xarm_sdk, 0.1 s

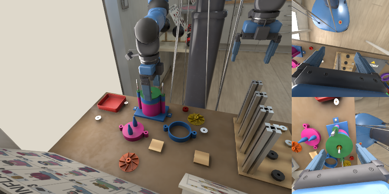R 367 -157 122, -1 2 -100, -100 1 1, 94. L 212 171 213, 0 0 -100, 0 100 0, 94. Base. Camera 830 22 462, -73 -33 -60, -36 93 -8
right.set_servo_cartesian([366.9, -157.5, 121.7, 179.6, 1.2, -90.4])
right.set_gripper_position(850)
left.set_servo_cartesian([211.9, 170.7, 213.2, -180.0, 0.0, -180.0])
left.set_gripper_position(850)
base.move(0.0, 0.0, 0.0)

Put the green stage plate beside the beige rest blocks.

right.set_servo_cartesian([367.8, -169.5, 112.4, 179.6, 0.7, -90.4])
left.set_servo_cartesian([212.5, 171.0, 212.8, -180.0, 0.0, -180.0])
